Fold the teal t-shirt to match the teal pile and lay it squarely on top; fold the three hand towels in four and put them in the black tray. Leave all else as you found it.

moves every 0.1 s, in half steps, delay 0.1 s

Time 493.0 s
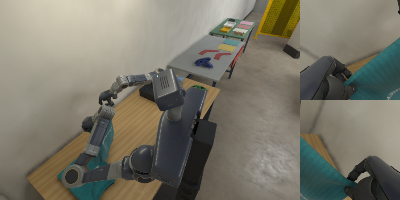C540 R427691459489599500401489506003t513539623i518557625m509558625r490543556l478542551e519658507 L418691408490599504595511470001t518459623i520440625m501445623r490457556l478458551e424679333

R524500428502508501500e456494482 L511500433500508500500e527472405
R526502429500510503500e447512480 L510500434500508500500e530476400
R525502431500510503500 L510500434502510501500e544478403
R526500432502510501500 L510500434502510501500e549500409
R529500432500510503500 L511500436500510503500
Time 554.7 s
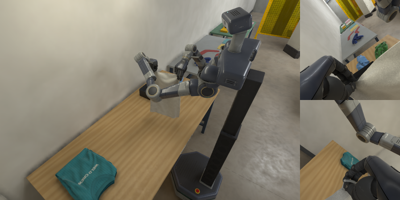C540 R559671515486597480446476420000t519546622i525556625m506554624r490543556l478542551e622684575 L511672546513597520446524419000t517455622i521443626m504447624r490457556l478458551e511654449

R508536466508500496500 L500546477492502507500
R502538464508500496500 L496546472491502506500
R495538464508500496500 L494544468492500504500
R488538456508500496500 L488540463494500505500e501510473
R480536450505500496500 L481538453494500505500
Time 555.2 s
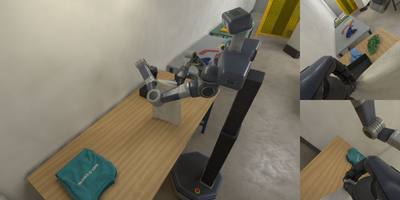C540 R559682505491599487445484418000t519546622i525556625m506554624r490543556l478542551e621687570 L509685539509599513445516418000t517455622i521443626m504447624r490457556l478458551e512660444

R475536443505500496500 L477534445494500505500
R471536438507500498500 L472534441495500504500
R471538438507500498500 L472538441495500504500
R471540443505500496500 L472540444492500504500e506508469
R472542444505500496500 L474544445492500504500e506506469
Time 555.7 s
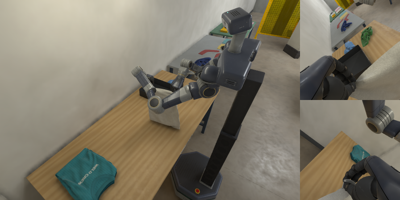C540 R551693490495600493444491418000t519546622i525556625m506554624r490543556l478542551e610687565 L501696524505600508444509417000t517455622i521443626m504447624r490457556l478458551e513664434

R474546445504500498500 L474546448495500504500
R474546445503500500500e469496474 L474546448495500504500
R473546447504500498500 L474546448495500504500
R471548448504500498500 L471546448495500504500
R470548447503500500500 L471548448495502504500
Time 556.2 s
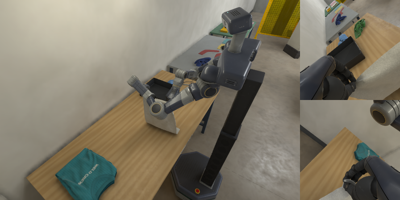C540 R543706475499600498444498417000t519546622i525556625m506554624r490543556l478542551e600686557 L493709509502600503444503417000t517455622i521443626m504447624r490457556l478458551e516668425

R470546447503500500500 L473546449
R470542450 L472544451498500503500e506504485
R469542451500502500500 L471544453e504502488
R469542454 L471540453e502504494
R472540454 L474540455e501504498
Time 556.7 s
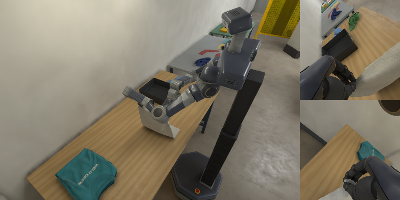C540 R533720461501600501444501417000t519546622i525556625m506554624r490543556l478542551e591684546 L483722495500600501444500417000t517455622i521443626m504447624r490457556l478458551e519670420

R471536455 L473538457
R473534457 L474536458
R476534459 L477534460
R478532463 L478532463
R478528466 L479530464
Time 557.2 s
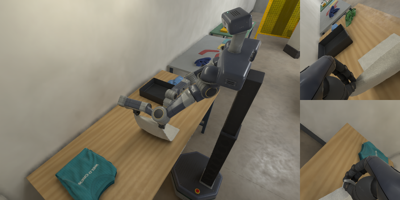C540 R525731449500600501444501417000t519546622i525556625m506554624r490543556l478542551e585682535 L475733483500600501444500417000t517455622i521443626m504447624r490457556l478458551e520672420

R480526467 L481526468
R483522472 L485522474
R492510484 L492512484
R498500496
hold
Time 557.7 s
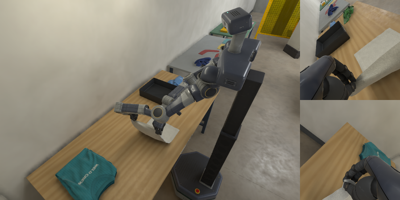C540 R521736442500600500444500417000t519546622i525556625m506554624r490543556l478542551e582680525 L471740476500600501444500417000t517455622i521443626m504447624r490457556l478458551e519671422

hold
hold
hold
hold
R506498499 L504496501
hold
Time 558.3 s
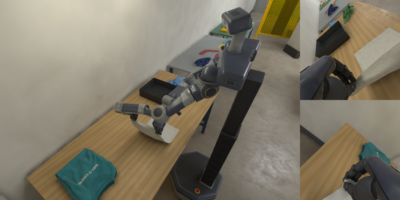C540 R520736442500600500444500417000t519546622i525556625m506554624r490543556l478542551e582680525 L471739476500600500444500417000t517455622i521443626m504447624r490457556l478458551e519671422

hold
hold
hold
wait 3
R504496501e492502504 L504496501e494502498
Re491508506 Le494508495
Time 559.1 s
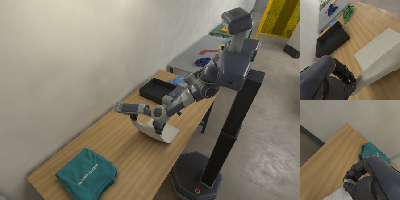C540 R521736442500600500444500417000t519546622i525556625m506554624r490543556l478542551e582680525 L471739476500600500444500417000t517455622i521443626m504447624r490457556l478458551e519671422

Re493512502 Le495512496
Re494514501 Le497514498
Re493518502 Le495518496
Re492520504 Le494520495
Re490520503 Le495522494
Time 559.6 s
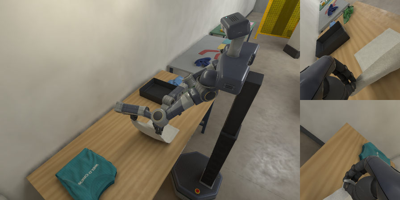C540 R521736442500600500444500417000t519546622i525556625m506554624r490543556l478542551e581684527 L471739476500600500444500417000t517455622i521443626m504447624r490457556l478458551e518675419

Re490522503 Le494522495
R503496500e490524503 Le494524495
Re489526502 Le494526495
Re489526502 Le494526495
Re489524502 Le492524497
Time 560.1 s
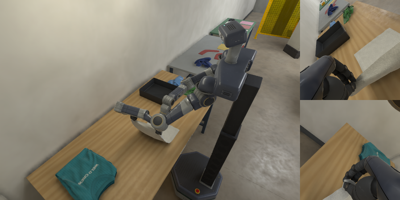C540 R521736442500600500444500417000t519546622i525556625m506554624r490543556l478542551e578691528 L471739476500600500444500417000t517455622i521443626m504447624r490457556l478458551e518683416

Re490524500 Le494524498
Re490524500 Le493524500
Re490522500 Le493524500
Re490522500 Le493522500
Re490522500 Le493522500
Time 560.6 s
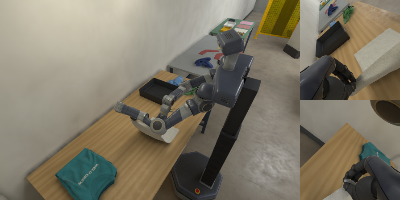C540 R521736442500600500444500417000t519546622i525556625m506554624r490543556l478542551e576698529 L471739476500600500444500417000t517455622i521443626m504447624r490457556l478458551e516690414

Re490522500 Le492522501
Re488520499 Le492522501
Re490520497 Le492522501
Re490520497 Le493522502
R504500501e490520497 Le492520504
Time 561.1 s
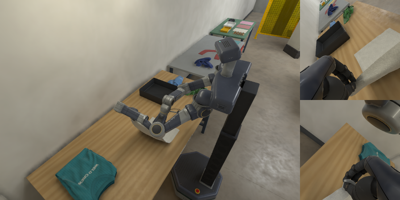C540 R521736442500600500444500417000t519546622i525556625m506554624r490543556l478542551e573704529 L471739476499600500444500417000t517455622i521443626m504447624r490457556l478458551e515697413

Re490520497 Le492520504
Re491520496 Le492520504
Re492516497 Le492516504
Re494512498 Le495512504
Re495508496 Le495508504
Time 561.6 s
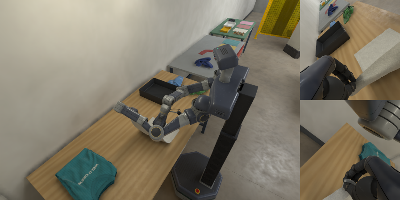C540 R521736442500600500444500417000t519546622i525556625m506554624r490543556l478542551e571709528 L471739476500600500444500417000t517455622i521443626m504447624r490457556l478458551e513702413

Re497508498 L504500501e496506505
Re497506498 Lt503470482e496506505
hold
hold
hold
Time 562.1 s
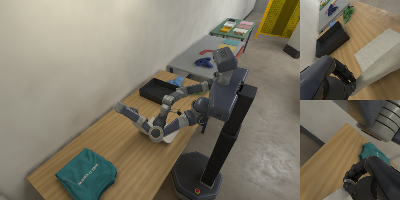C540 R521736442500600500444500417000t519546622i525556625m506554624r490543556l478542551e570711528 L471739476500600500444500417000t517455622i521443626m504447624r490457556l478458551e513704412

hold
hold
R515510514499500502500 L513508512
R527518528495500504500 L523516525497500500500
R533522535495498504500 L527520533
R535524539495498504500 L529522537496500502500
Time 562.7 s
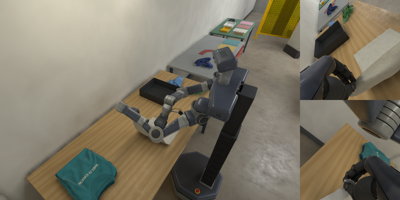C540 R523738444499600498444498417000t519546622i525556625m506554624r490543556l478542551e572715532 L473741478500600500444499417000t517455622i521443626m504447624r490457556l478458551e513706413

R536530542495500504500 L531526539
R536532545492500504500 L533528540499498502500
R537534548491500506500 L533532543498498503500e500516513
R537536551492500507500e559550552 L533532545496500502500
R537538553491500506500e567550548 L533534545496500502500
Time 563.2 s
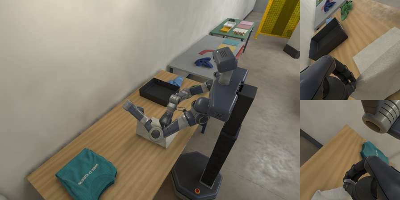C540 R533748458493599491444488418000t519546622i525556625m506554624r490543556l478542551e584729545 L482750490498600496444496417000t517455622i521443626m504447624r490457556l478458551e514711416

R539540555491500506500 L532536547498500503500
R539542552491498506500 L533540545498500503500
R537544551491498506500 L533540545498500503500
R537548551492500504500 L532542544498500503500
R535548549494500505500i494479490 L530544543498500503500
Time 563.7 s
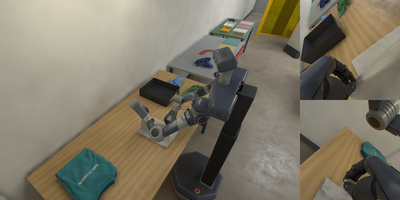C540 R542758470488598482446478419000t519546622i525556625m506554624r490543556l478542551e607744555 L489760502496600493444492417000t517455622i521443626m504447624r490457556l478458551e515717422

R532548547494500505500e600534493 L530544540498500503500
R532548544492500504500e598528484 L528544539498500503500
R530546543492500504500i492480491e592524474 L527544538498500503500
R529544542494500505500t501531481e580514478 L525542534498500503500
R527542538495500504500m499484491 L524540531
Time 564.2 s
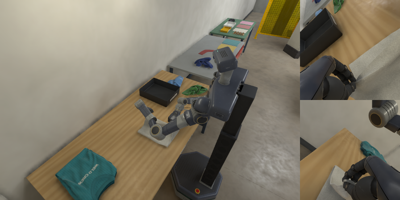C540 R551772484482595473447468422000t519546622i525556626m506553624r490543556l478542551e636754551 L498774514494599490445488418000t517455622i521443626m504447624r490457556l478458551e516722430

R523542535495500504500i495478490 L521536528499500502500
R521538531496498502500 L518534526e501504526
R519532527496500502500 L516530522499500502500
R514520515 L512516511
hold
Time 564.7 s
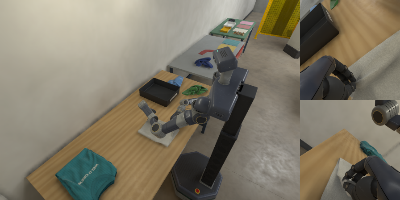C540 R556781491479593469448463423000t519546622i526556626m504552624r490543556l478542551e650753553 L502783520493599488445486418000t517455622i521443626m504447624r490457556l478458551e518724436

L501498498
hold
hold
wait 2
L500498500
hold
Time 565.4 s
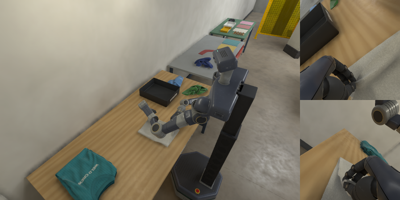C540 R556782492479593469448463423000t519546622i526556626m504552624r490543556l478542551e651752554 L503783521493599489445486418000t517455622i521443626m504447624r490457556l478458551e518725436

hold
hold
R508508503 L505508506501500498500
R511518508 L510518513504500498500
R510522510 L514522515504500498500
R511522508 L514522515504500498500
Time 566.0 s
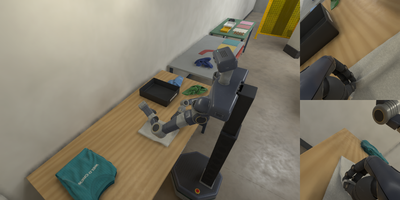C540 R557784493479593469448463423000t519546622i526556626m504552624r490543556l478542551e652751555 L503785522494599490445488418000t517455622i521443626m504447624r490457556l478458551e519726437

R511522508 L512522517505500496500
R511520508 L514520515505500496500
R508512503 L508512509
hold
hold
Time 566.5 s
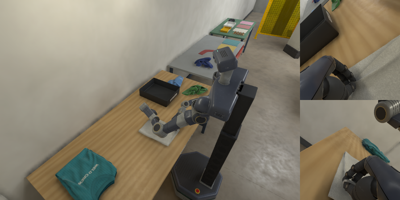C540 R559790495479593469448463423000t519546622i526556626m504552624r490543556l478542551e654750557 L506791527497600493444493417000t517455622i521443626m504447624r490457556l478458551e521729440

hold
R503498500t501528484i494481491m501487492r500500501 L500498500503500500500t503473485i498519492m501514492r500500501
R504498501t499514494i496489496m501495497r500499504l501498502 L502498501504500498500t500487494i500511495m501506496r500502503l501502502
Rt497495501i497500499m502505501r500498508l501497505 L503500502504500498500t499504501i502501499m503496500r500502506l500501504
R504500501t497489503i498502500m503508502r500499506l501498507 L503500502504500498500t499511503i503498500m502493502l500502505
R505500504t496483503i498505499m502511502r500500502l500499506 L504498501t497516503i501496500m502490502
